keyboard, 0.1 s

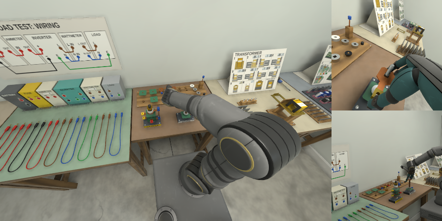R 112 491 419, -6 92 39, 99 0 14, 47, tips 13 -1 105, 12 80 106, 5 37 53. Base. Head -10 52. Camera 613, 0 79 62, 100 0 0

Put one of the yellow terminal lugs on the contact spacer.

> f11 x15
